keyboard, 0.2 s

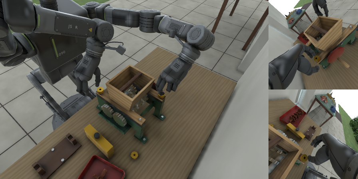R -151 491 426, 0 100 0, -56 0 -83, 39, tips 14 20 124, 24 73 126, 7 74 125, -10 40 64, -22 40 57. L 142 493 438, 0 100 0, 78 0 63, 39, tips 16 -20 124, 23 -74 125, 6 -73 125, -10 -40 64, -22 -39 57. Base. Camera 1455, 2 76 65, 100 -3 0

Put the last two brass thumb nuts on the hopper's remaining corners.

R> r3 s30 q11 x1 ring 0 0 1 little 0 0 2 L> d13 r5 w28 q3 x1 ring 0 1 2 little 1 0 1
